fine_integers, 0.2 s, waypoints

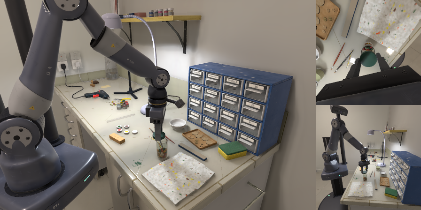R 329 328 905, 1 0 -100, 32 -95 0, 48. Camera 620 -264 1303, -41 83 -39, 90 43 -3
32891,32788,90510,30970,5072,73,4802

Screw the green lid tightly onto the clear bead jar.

33466,32838,90056,30972,5061,73,3856
